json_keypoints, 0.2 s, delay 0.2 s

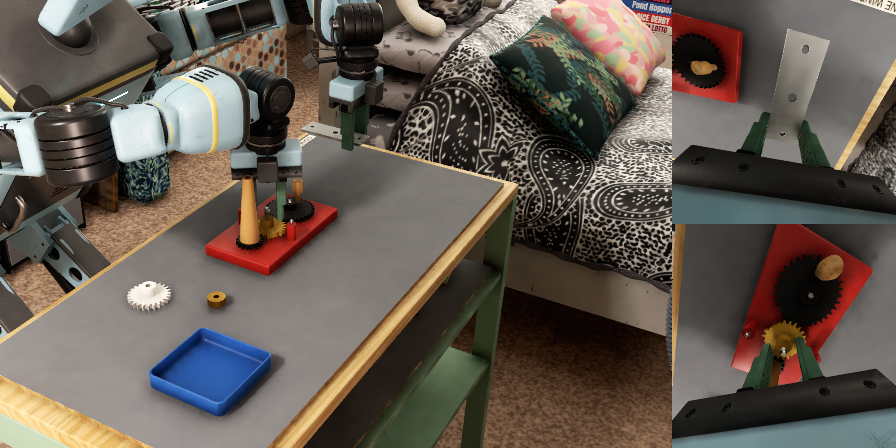R 520 23 865, 0 0 -100, 80 61 0, 32. L 561 247 920, -1 0 -100, 1 100 0, 39. Base. Camera 1229 -1043 1592, -41 76 -50, 87 49 2
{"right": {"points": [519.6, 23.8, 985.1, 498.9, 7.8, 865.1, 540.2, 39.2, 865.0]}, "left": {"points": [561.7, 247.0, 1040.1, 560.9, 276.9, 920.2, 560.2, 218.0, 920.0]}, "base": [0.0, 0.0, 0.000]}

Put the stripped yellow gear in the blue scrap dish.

{"right": {"points": [518.6, 23.8, 977.6, 498.0, 7.8, 857.6, 539.2, 39.3, 857.6]}, "left": {"points": [561.6, 247.2, 1041.2, 560.9, 272.1, 921.2, 560.3, 222.8, 921.1]}}
